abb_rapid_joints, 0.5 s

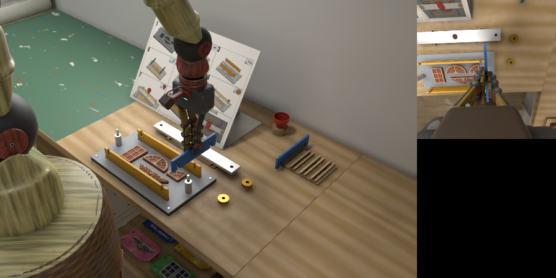R joints -36 0 41 109 0 29 -6, 377 250 133, 0 0 -100, 66 -75 0, 5. Torso joints 255. Base. Camera 319 -649 834, 8 79 -60, 100 -10 1
MoveAbsJ [-35.6,0.4,41.0,108.7,0.2,29.4,-6.1], vmax, fine, tool0;
g_MoveTo 4.7;
Set_torso [254.8];
Set_base [0.0,0.0,0.0];

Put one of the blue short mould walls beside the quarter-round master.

MoveAbsJ [-38.1,1.0,44.4,112.6,0.2,21.9,-3.7], vmax, fine, tool0;
g_MoveTo 0.0;
Set_torso [258.4];
Set_base [0.1,0.0,0.0];
